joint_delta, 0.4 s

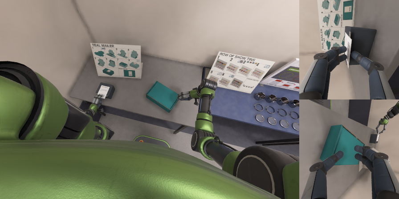R joints 3 10 79 8 -91 -107, 496 -126 166, -17 72 -67, -16 65 74, 27, tips 0 -23 145, 12 21 147, -12 21 147. L joints 71 1 56 49 -54 -101, 388 515 75, 98 -1 -17, -17 0 -98, 10, tips 0 14 146, 12 -14 147, -12 -12 147. Torso joints 834. Base. Camera 89 15 1015, 37 9 -92, 24 -97 0

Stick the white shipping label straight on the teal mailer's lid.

R500500500500500500499i500500499m500499499 L500500500500500500490t500492500i500508500m500508500 B500500500
